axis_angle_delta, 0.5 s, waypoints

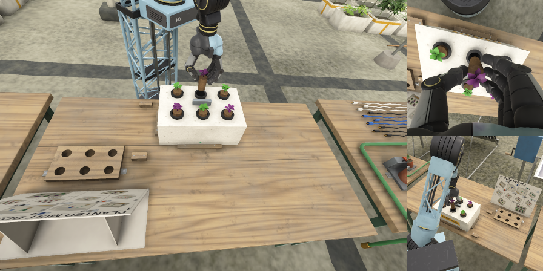R 492 -238 242, 1 3 -100, 59 81 3, 31, tips 0 -26 176, 30 22 177, 0 28 179, -30 22 177. Camera 859 -771 716, -30 51 -81, 77 63 12

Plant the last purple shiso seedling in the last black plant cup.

position: -0.1 -0.1 -5.8; rotation: 0.67 -0.70 0.23 1.0; gripper: 1.6; thumb: 0.0 0.4 -0.1; index: 0.0 0.0 0.0; middle: 0.0 -0.7 -0.2; ring: 0.0 0.0 0.0
